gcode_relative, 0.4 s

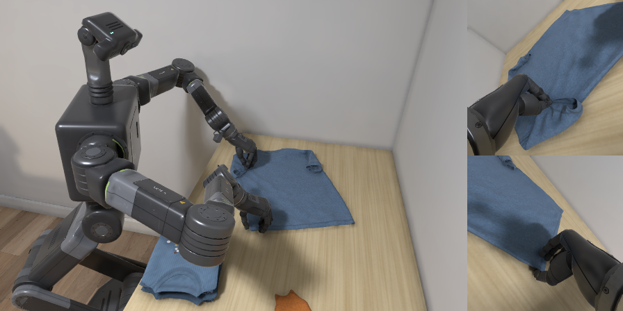R 444 -133 17, 7 1 -100, 100 3 7, 28, tips 15 13 124, 21 57 125, 4 56 125, -12 51 122, -28 54 110. L 455 183 22, 3 -1 -100, -96 26 -3, 0, tips 14 -48 124, 22 -48 125, 6 -55 127, -13 -47 122, -28 -49 109. Base. Camera 278 -937 791, 10 84 -54, 99 -12 -1

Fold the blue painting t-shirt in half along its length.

T1 G91 G1 X2.2 Y0.0 Z-0.1 A0.0 B0.0 C0.0 S7.1
T1 M100 (index) 0.0 -6.6 0.2
T1 M100 (middle) 0.0 -6.3 0.2
T1 M100 (ring) 0.0 -1.9 0.1
T1 M100 (little) -0.1 -2.8 0.1
